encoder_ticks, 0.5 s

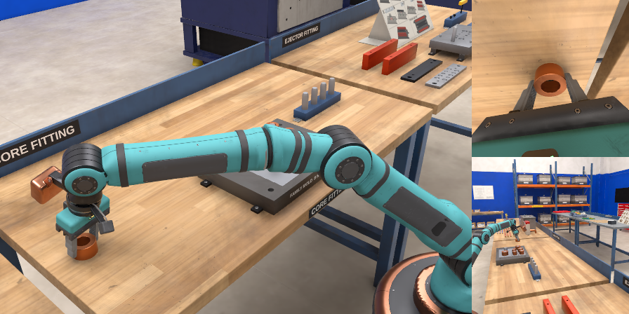R joints -55 43 45 -11 81 47, 685 822 885, 26 4 -96, -16 99 0, 54. Camera -150 1231 1619, 57 -64 -51, -75 -66 -2
1421,2539,2558,1920,2970,2579,54

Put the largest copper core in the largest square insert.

1427,2490,2619,1921,2958,2577,44
